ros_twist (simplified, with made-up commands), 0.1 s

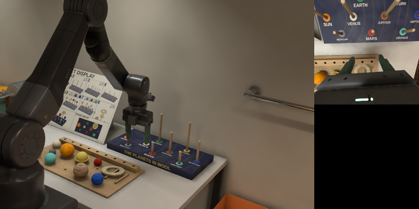R 620 -19 121, 9 0 -100, 3 -100 0, 72. Base. Camera -483 -713 731, 82 46 -34, 51 -86 7

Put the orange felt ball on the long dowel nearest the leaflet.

twist: {linear: {x: -0.102, y: 0.215, z: -0.002}, angular: {x: 0.02, y: 0.02, z: 0.16}}
gripper: {position: 0.072}
cmd_vel: {linear: {x: 0.000, y: 0.000}, angular: {z: 0.00}}
